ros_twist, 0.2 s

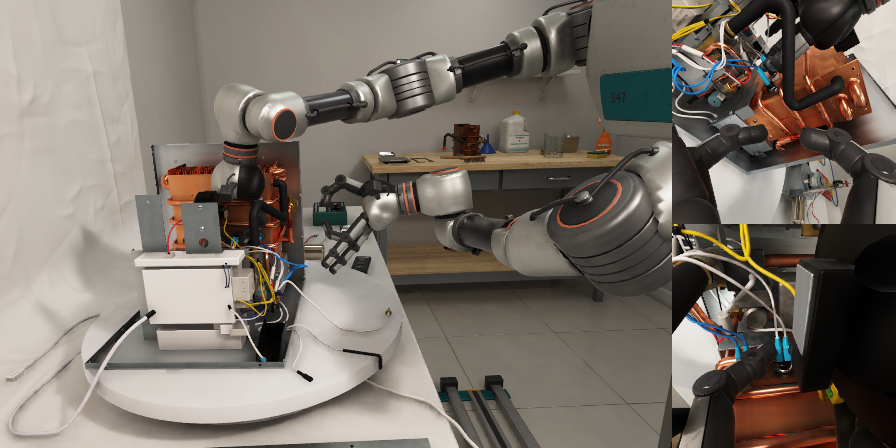R 774 -192 246, 16 -17 -97, 99 -3 17, 9, tips 0 -15 144, 23 78 145, 0 11 146, -23 79 145. L 612 -193 279, 94 -28 -20, 0 -59 81, 27, tips 0 23 129, 23 -102 130, 0 -22 131, -23 -102 129. Base. Camera 662 614 475, -9 -96 -26, -99 10 -3

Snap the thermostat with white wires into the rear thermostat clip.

right_twist: {linear: {x: -0.002, y: -0.007, z: -0.004}, angular: {x: -0.01, y: -0.01, z: -0.01}}
right_gripper: {position: 0.000}
right_thumb: {thumb_x: 0.000, thumb_y: 0.000, thumb_z: 0.000}
right_index: {index_x: 0.000, index_y: 0.000, index_z: 0.000}
right_middle: {middle_x: 0.000, middle_y: 0.000, middle_z: 0.000}
right_ring: {ring_x: 0.000, ring_y: 0.000, ring_z: 0.000}
left_twist: {linear: {x: 0.000, y: 0.000, z: 0.000}, angular: {x: 0.00, y: 0.00, z: 0.00}}
left_gripper: {position: 0.027}
left_thumb: {thumb_x: 0.000, thumb_y: 0.000, thumb_z: 0.000}
left_index: {index_x: 0.000, index_y: 0.000, index_z: 0.000}
left_middle: {middle_x: 0.000, middle_y: 0.000, middle_z: 0.000}
left_ring: {ring_x: 0.000, ring_y: 0.000, ring_z: 0.000}
cmd_vel: {linear: {x: 0.000, y: 0.000}, angular: {z: 0.00}}
